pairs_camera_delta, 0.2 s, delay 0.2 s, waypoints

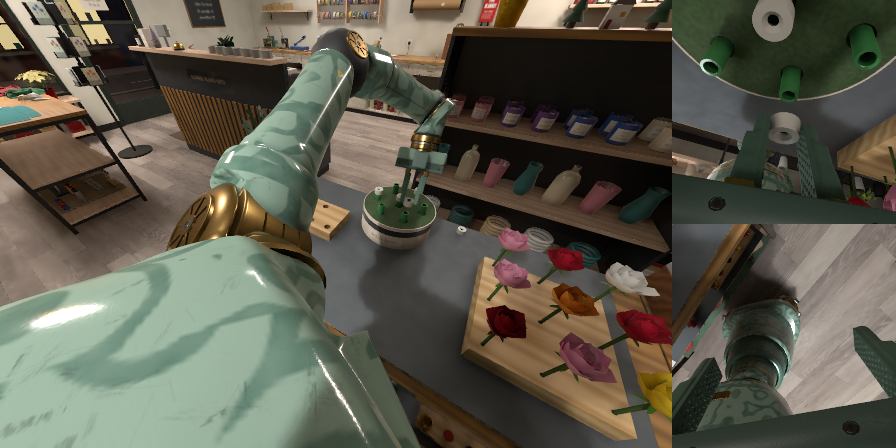R 336 278 5, 0 74 68, 34 64 -69, 110. L 193 -67 585, -18 95 27, 93 26 -27, 24. Base. Head 70 43. Camera 511, 0 -74 -68

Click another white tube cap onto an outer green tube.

R: position x=+0 y=+0 z=+0 | L: position x=+0 y=+21 z=+20 rotation rx=+0.0 ry=-0.1 rz=-0.2 grip=-24 | base forward=+0 left=+0 turn_left=+0.0 | head pan=-0.1 tilt=+0.0
